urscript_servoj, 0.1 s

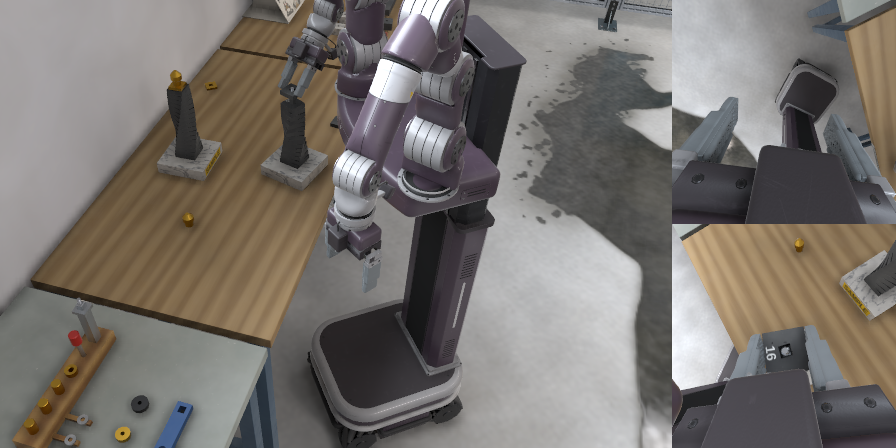R joints 85 -2 35 137 -125 -48 12, 205 -304 277, 58 35 -74, 52 -86 0, 44. L joints 35 4 13 122 0 40 -18, 301 358 323, 1 0 -100, 29 -96 0, 94. Torso joints 857. Base. Camera 622 1085 1224, -26 -66 -71, -94 35 2
servoj([1.4895, -0.0276, 0.6099, 2.3843, -2.1774, -0.8335, 0.2069]) # right
rq_move(135) # right
servoj([0.6144, 0.0663, 0.2340, 2.1340, 0.0064, 0.7002, -0.3209]) # left
rq_move(0) # left
set_torso([0.857])
set_base([0.000, 0.000, 0.0000])

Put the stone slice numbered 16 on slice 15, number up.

servoj([1.4879, 0.0105, 0.6872, 2.3398, -2.1188, -0.7927, 0.1252]) # right
rq_move(159) # right
servoj([0.6140, 0.0722, 0.2260, 2.1377, 0.0060, 0.6991, -0.3202]) # left
set_base([0.000, 0.000, 0.0003])
